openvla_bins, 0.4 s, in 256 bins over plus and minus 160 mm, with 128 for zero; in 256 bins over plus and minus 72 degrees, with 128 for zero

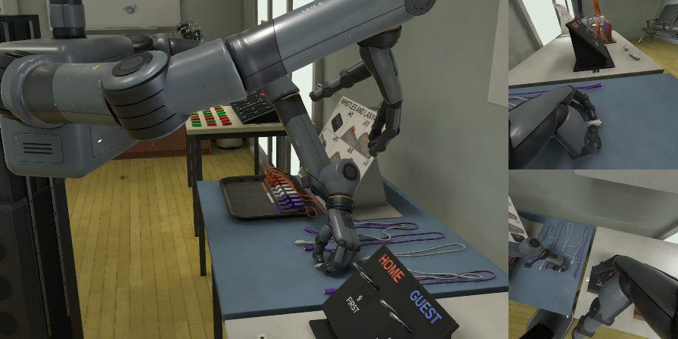R 147 -83 838, -56 61 56, 80 57 18, 96, tips 17 -13 122, 29 106 123, 6 107 125, -18 107 121. L 150 219 1165, -44 89 14, -44 -35 83, 1, tips 18 -33 108, 25 -56 109, 6 -43 75, -13 -40 67. Base. Camera 558, -1 -95 -30

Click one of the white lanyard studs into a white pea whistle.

128 128 128 128 128 128 255 128 128 128 128 128 128 128 128 128 128 128 128 128 116 125 128 128 128 1 128 126 127 128 130 127 128 128 125 128 128 125 128 128 128
